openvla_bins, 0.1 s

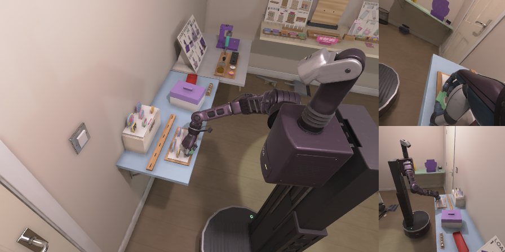R 13 147 1232, 10 74 66, -61 57 -55, 20, tips 14 16 91, 14 62 91, 5 36 63, -8 34 56, -18 32 50. Base. Camera 1019, 4 -67 -74

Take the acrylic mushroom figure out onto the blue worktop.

128 128 128 128 128 128 59 128 130 128 128 126 128 128 128 128 128 128 128 128 128 128 128 128 128
